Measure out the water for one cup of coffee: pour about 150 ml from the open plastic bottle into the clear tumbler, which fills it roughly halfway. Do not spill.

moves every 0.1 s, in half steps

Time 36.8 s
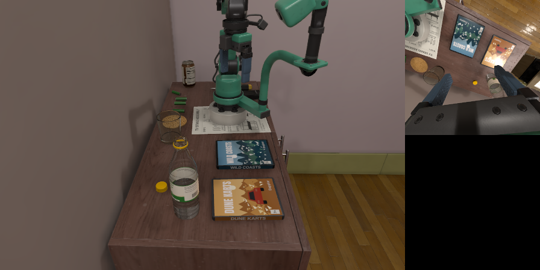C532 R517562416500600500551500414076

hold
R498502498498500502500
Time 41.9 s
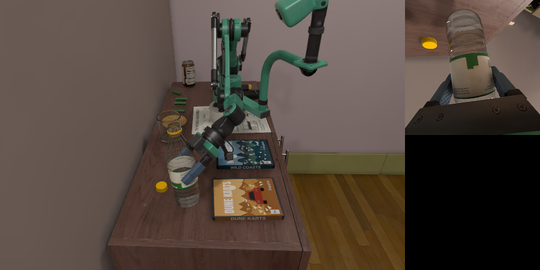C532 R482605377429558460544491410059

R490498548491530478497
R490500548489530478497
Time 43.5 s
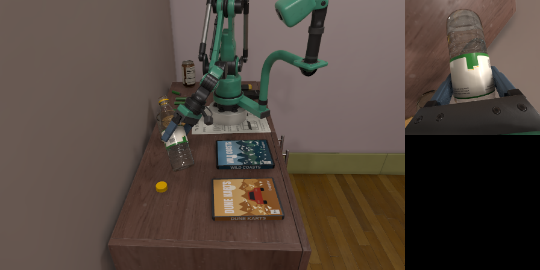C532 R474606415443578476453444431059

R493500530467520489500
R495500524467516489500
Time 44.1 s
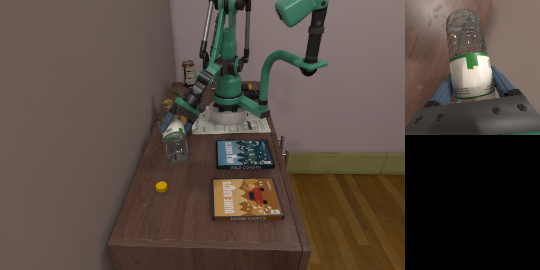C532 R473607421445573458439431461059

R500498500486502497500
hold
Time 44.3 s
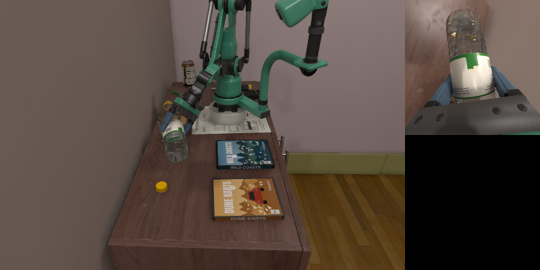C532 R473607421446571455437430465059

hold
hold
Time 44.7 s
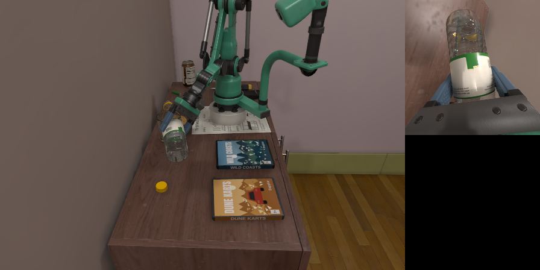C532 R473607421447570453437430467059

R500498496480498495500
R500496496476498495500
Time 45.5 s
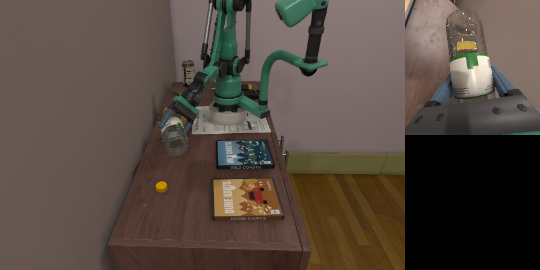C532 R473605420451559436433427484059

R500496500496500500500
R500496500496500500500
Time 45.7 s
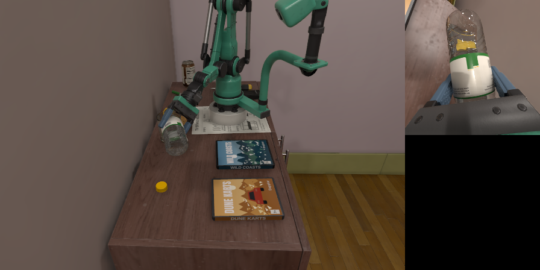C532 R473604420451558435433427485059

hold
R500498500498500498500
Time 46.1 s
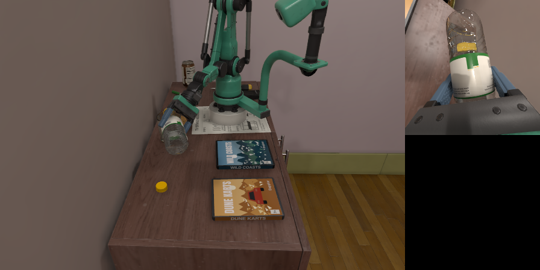C532 R473604420451557434433427487059

R500496500496500500500
R500496500496500500500
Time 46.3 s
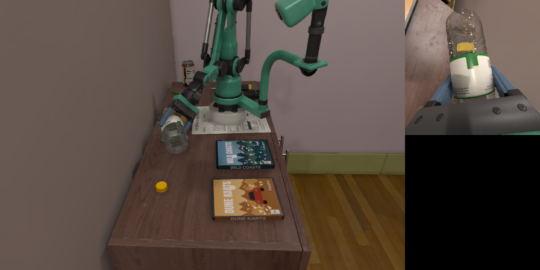C532 R473603420451556433433427488059

R500496500
R500498500498500500500
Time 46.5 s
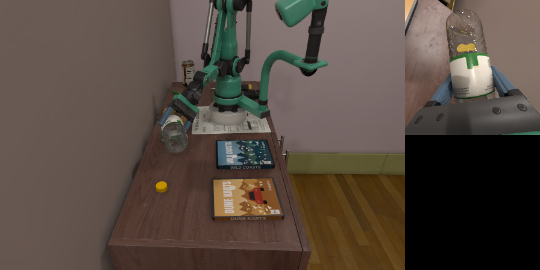C532 R473603420451556433433427489059

hold
R500498500498500498500
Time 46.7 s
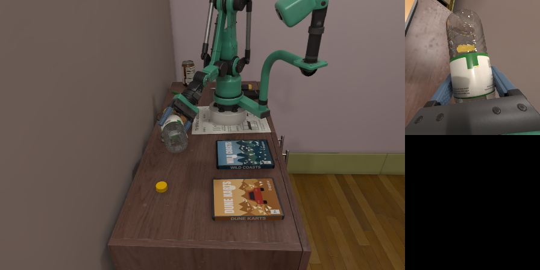C532 R473603420451555432433427489059

hold
R500498500498500500500
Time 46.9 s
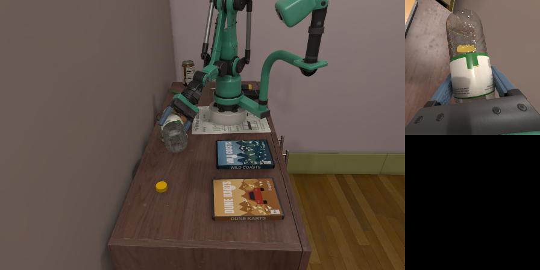C532 R473603420452555432432427489059

hold
R500498500498500500497
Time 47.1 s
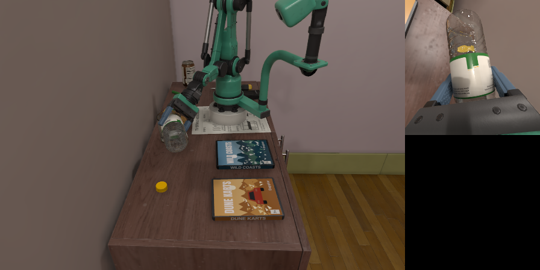C532 R473603420452555432432427490059

hold
R500498502498500500500
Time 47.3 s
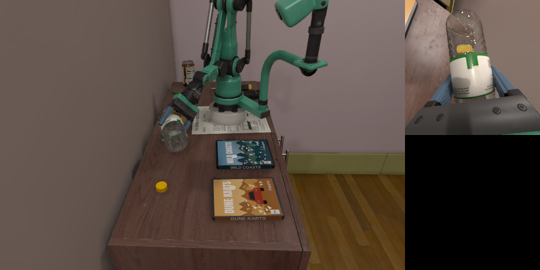C532 R473603420452554431432427490059

R500498502498500500497
R500498500
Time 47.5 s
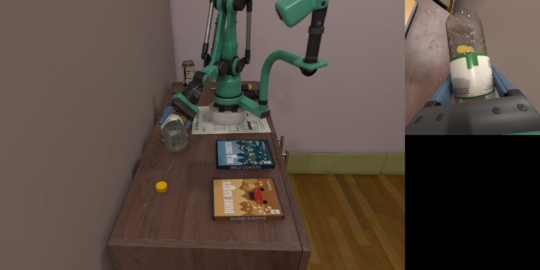C532 R473602420452554431432427491059

R500498500498500498497
R500496500
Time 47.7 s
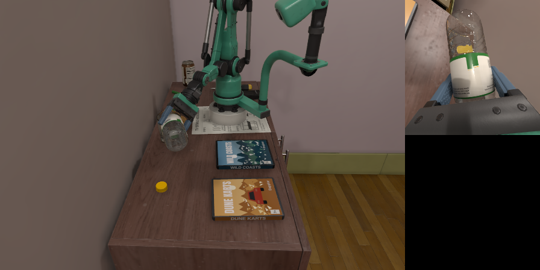C532 R473602420452554431432427491059

R500496500498500500497
hold
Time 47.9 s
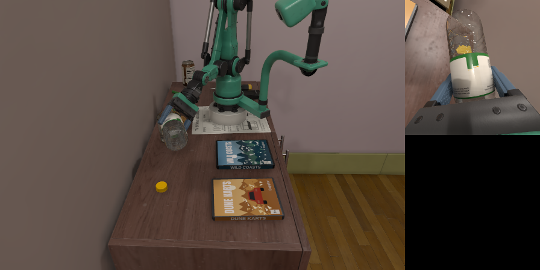C532 R473602420452553430432428492059

R500498500498500500497
hold
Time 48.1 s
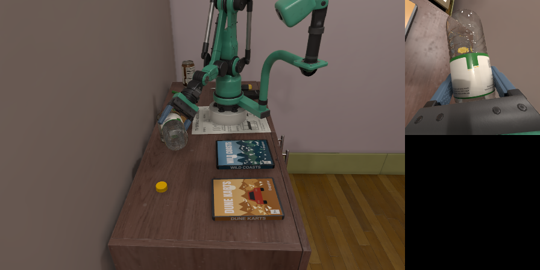C532 R473602420452553430432427492059

R500498502498500500497
hold
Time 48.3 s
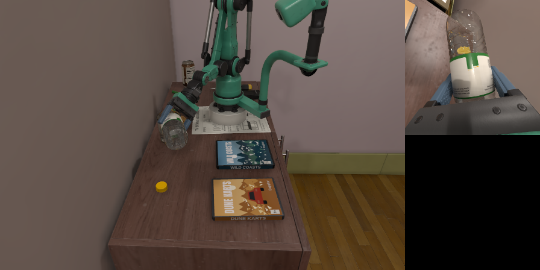C532 R473602420452552430432427493059

R500498500498500500497
R500498500498500498497
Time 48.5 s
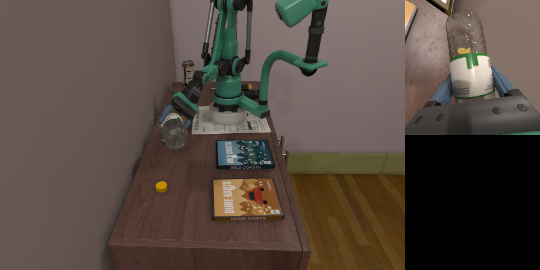C532 R473601420452552429432427493059

R500498500498500498497
R500498500500500500497
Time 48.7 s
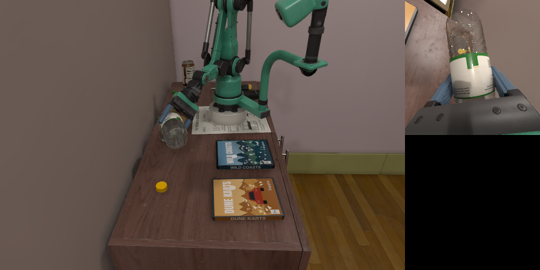C532 R473601420452552429431428494059

R500498500500500500497
R500498500498500500497
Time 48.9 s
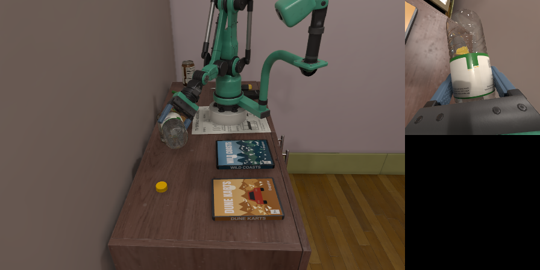C532 R473601420452552429431428493059

R500498500498500500497
R500498500500500500497
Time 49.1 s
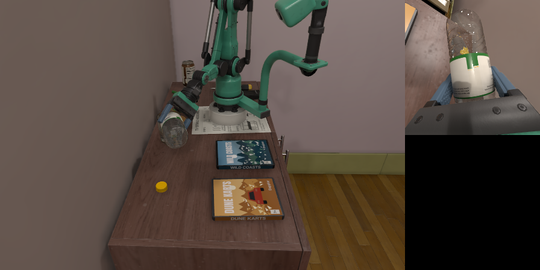C532 R473601420452551428431428494059

R500500500500500500497
R500500500500500500497
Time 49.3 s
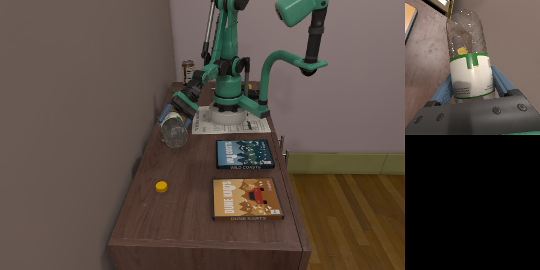C532 R473601420452551429431428494059

R500500500500500500497
R500500500500500500497
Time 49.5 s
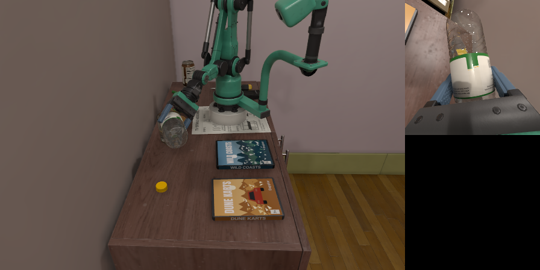C532 R473601420452551429431428494059

R500500500500500500497
R500496502498500500497
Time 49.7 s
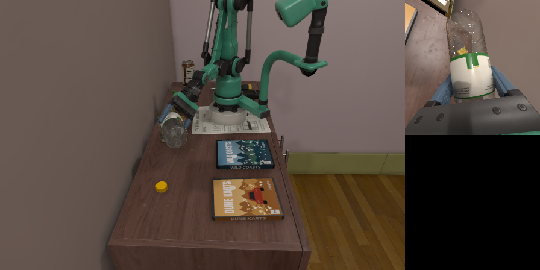C532 R473601420452551428431428494059

R500496502496500500497
R500496500496500500497
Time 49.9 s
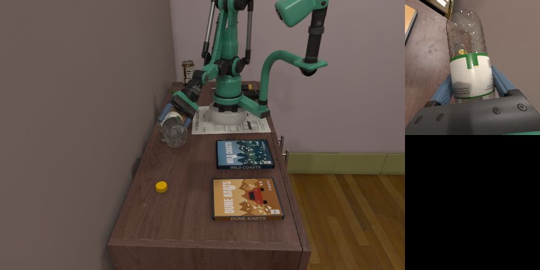C532 R473600420452550428431428495059

R500498500498500498497
R500498500498500498497
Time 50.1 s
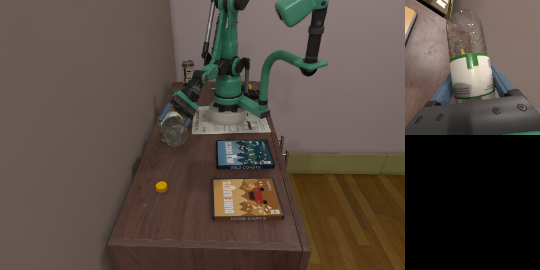C532 R473600420453550427431428496059

R500498500498500500497
R500498500498500500497
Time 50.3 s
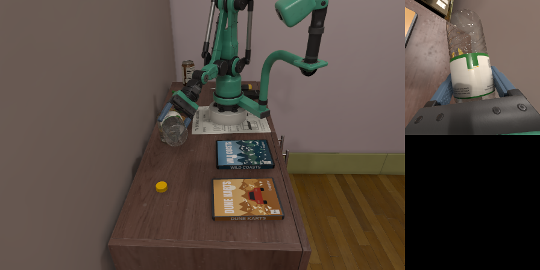C532 R473600420453549427431428496059

R500498500500500500497
R500502500504500502497
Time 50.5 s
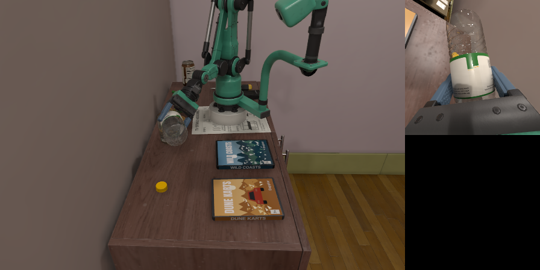C532 R473600420453549427431428497059

R500508500508500502497
R500512498510500502497
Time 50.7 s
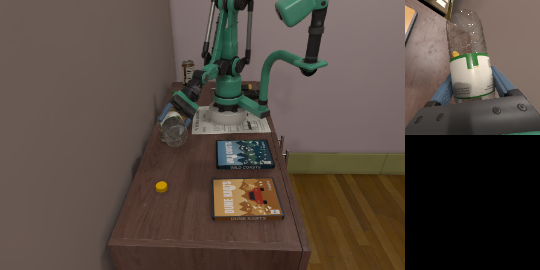C532 R473600420452551428431428495059

R500516498516500503497
R502524498524500505497
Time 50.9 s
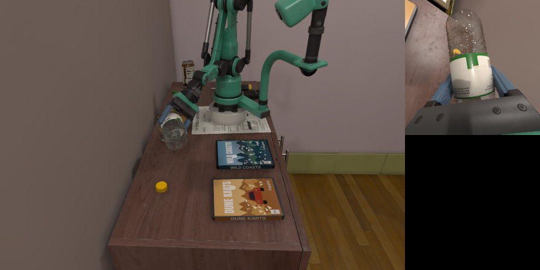C532 R473602420452554431432427491059

R502526500532500507497
R500520502536500508497
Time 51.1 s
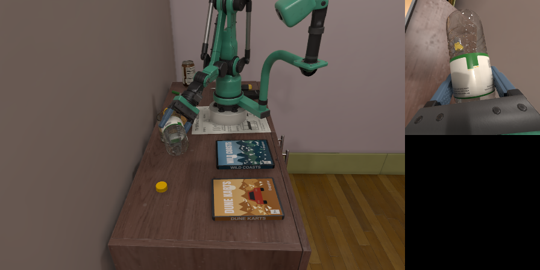C532 R473605420451560437434427483059

R498510504536500508497
R498504504536500508497
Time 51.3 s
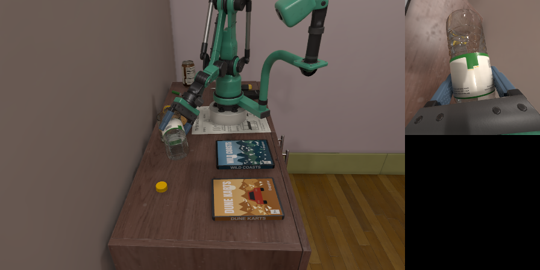C532 R473606420448566446436428473059

R500502502536498508497
R502500498536496508500
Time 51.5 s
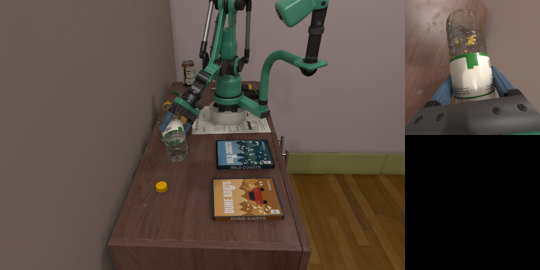C532 R473607421447571455438431463059

R502500492534492508497
R503498484534488508497
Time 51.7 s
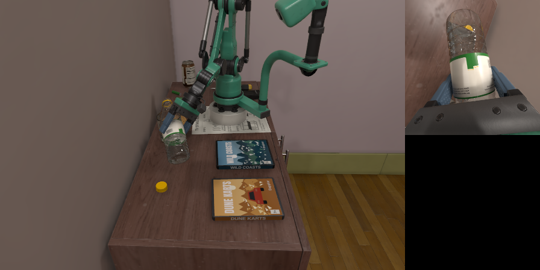C532 R473606420445575463441434453059

R505498478532486509500
R507498474531482511497
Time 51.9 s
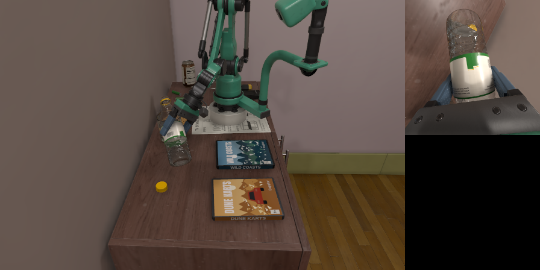C532 R473606418445578470446439442059

R507498470529480511500
R506498466527478511500
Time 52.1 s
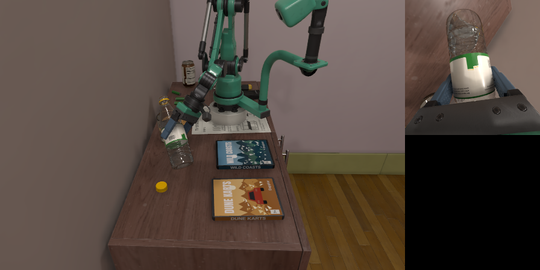C532 R474606415443578474453444432059

R508498464525476511497
R508498462525474511497
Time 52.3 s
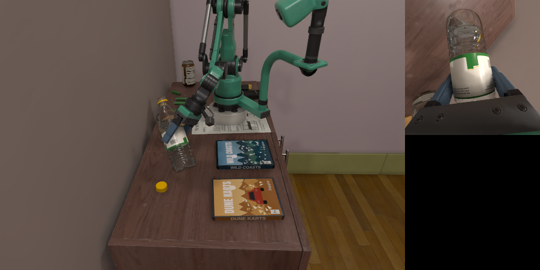C532 R475606411442578476461449424059

R508498458523474513500
R508498458521472513500
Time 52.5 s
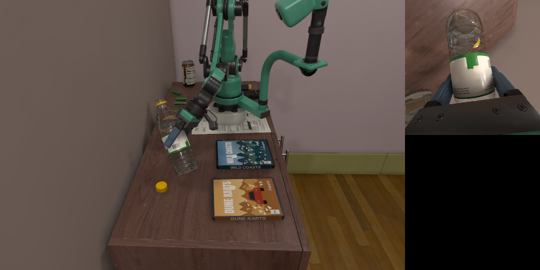C532 R476606407441578478471454416059

R510498458519472513497
R510496456519472515500
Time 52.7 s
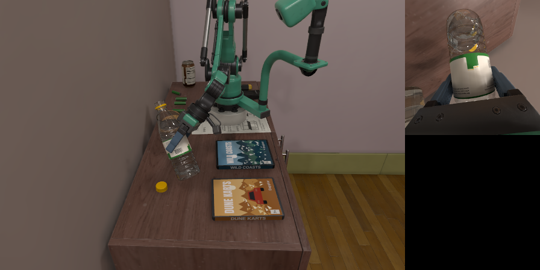C532 R477606402440576477482459410059

R508496456517472515500
R508498456517472517500
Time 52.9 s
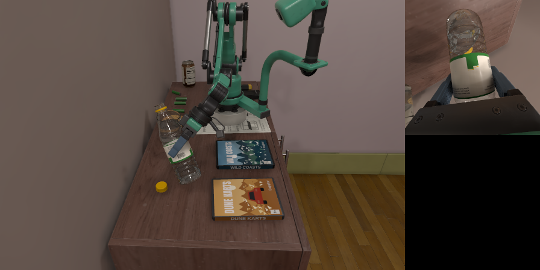C532 R478605397438574476494465407059

R510498456517470517500
R510498456515470519500
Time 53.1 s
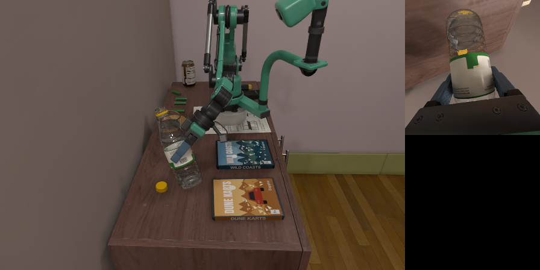C532 R479605393436572474506471405059

R508498456513472519500
R508498456513472519500
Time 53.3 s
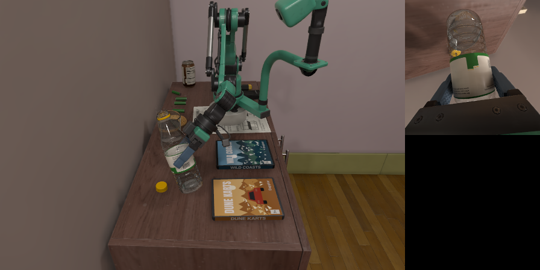C532 R479605388433568470518476405059

R510498456513472519500
R510498454511472520500
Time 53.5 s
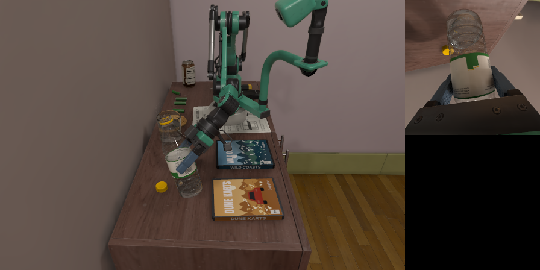C532 R480605383432565467529483406059

R510500452509472522500
R510502454507472522500
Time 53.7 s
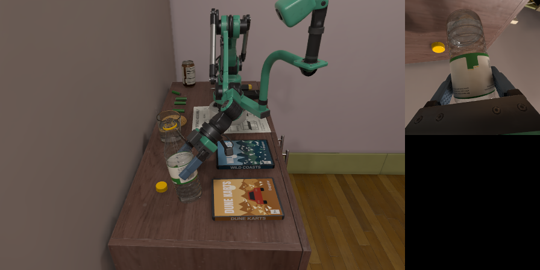C532 R482605378431561462540489409059

R508510458507472520500
R506522466505476518500
